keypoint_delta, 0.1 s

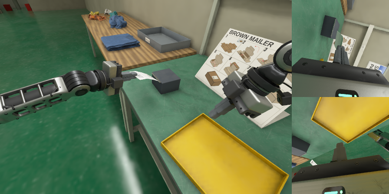R 204 295 259, -40 91 9, -1 10 -100, 0. L -50 279 448, 72 26 64, 20 -97 17, 0. Base. Head 11 41. Camera 447, 0 66 75, 100 0 0

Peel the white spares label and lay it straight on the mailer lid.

R500500500 L510500486491504507493496508 B500500500
